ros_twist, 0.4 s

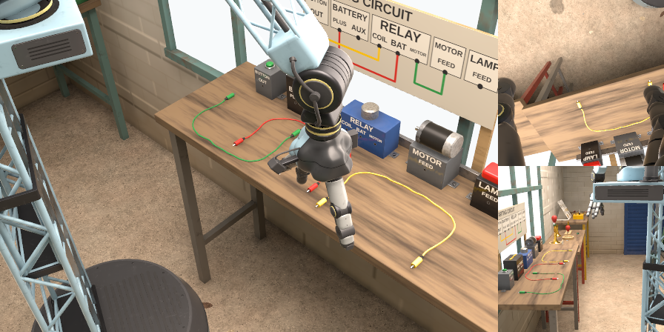R 478 -576 310, 0 0 -100, 0 100 0, 152, tips 0 -93 176, 30 122 160, 0 90 178, -30 122 160. Base. Camera 110 -1284 1114, 23 71 -66, 93 -37 -7

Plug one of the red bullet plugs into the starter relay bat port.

twist: {linear: {x: 0.002, y: 0.000, z: 0.000}, angular: {x: 0.00, y: 0.00, z: 0.00}}
gripper: {position: 0.152}
thumb: {thumb_x: 0.000, thumb_y: 0.000, thumb_z: 0.000}
index: {index_x: 0.000, index_y: 0.000, index_z: 0.000}
middle: {middle_x: 0.000, middle_y: 0.000, middle_z: 0.000}
ring: {ring_x: 0.000, ring_y: 0.000, ring_z: 0.000}
cmd_vel: {linear: {x: 0.102, y: 0.008}, angular: {z: 0.307}}
